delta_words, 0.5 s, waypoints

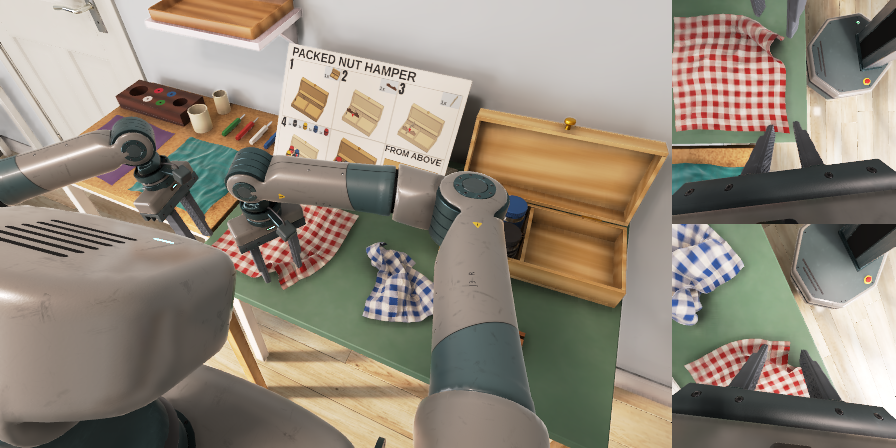R -150 723 527, 4 100 2, -88 4 -48, 59. L -335 718 609, 20 98 -7, -34 0 -94, 34. Base. Camera 1569, -4 75 66, 100 5 0

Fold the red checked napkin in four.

R right 1 down 39 near 3 ccw 5 close 27 L right 5 down 50 near 4 cw 2 B500500500
